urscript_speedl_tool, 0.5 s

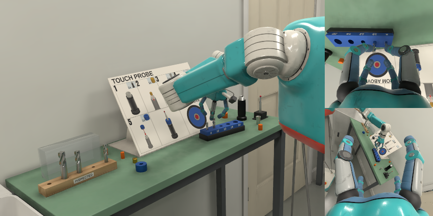R 675 184 1311, -98 17 -6, -4 14 99, 126, tips 0 -73 123, 72 0 123, 0 72 123, -72 0 123. L 168 396 1356, -14 96 26, -22 22 -95, 39, tips 0 26 123, 26 0 123, 0 -26 123, -26 0 123. Base. Camera 493, -1 26 97, 100 6 0

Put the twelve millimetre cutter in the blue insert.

speedl(in_tool([0.000, 0.000, 0.000, 0.00, 0.00, 0.00]), a=5) # right
rq_move(0) # right
set_thumb([0.000, 0.000, 0.000]) # right
set_index([0.000, 0.000, 0.000]) # right
set_middle([0.000, 0.000, 0.000]) # right
set_ring([0.000, 0.000, 0.000]) # right
speedl(in_tool([-0.122, 0.185, -0.056, 0.06, -0.05, 0.04]), a=5) # left
rq_move(176) # left
set_thumb([0.000, 0.000, 0.000]) # left
set_index([0.000, 0.000, 0.000]) # left
set_middle([0.000, 0.000, 0.000]) # left
set_ring([0.000, 0.000, 0.000]) # left
set_base([0.000, 0.000, 0.000])
